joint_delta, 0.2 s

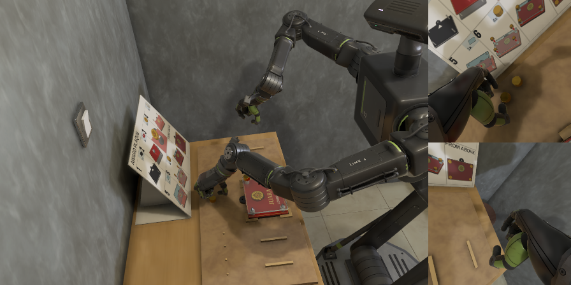R joints 113 55 -125 124 -121 88 -59, 442 -304 129, 0 0 -100, 64 -77 1, 21, tips 17 22 106, 17 72 108, 7 43 74, -10 41 65, -21 39 60. L joints 77 11 -92 69 -132 60 -120, 610 -17 37, -1 0 -100, -98 18 1, 21, tips 17 -21 107, 17 -72 108, 6 -44 74, -10 -40 67, -22 -39 60. Torso joints 418. Base. Camera 550 970 992, 2 -80 -59, -99 6 -11

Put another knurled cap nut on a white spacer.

R500500500500500500500500t500500500i500500500m500500499r500500500l500500500 L492493497484494482497501t501500500m500500500r500500500l500500500 B500500500
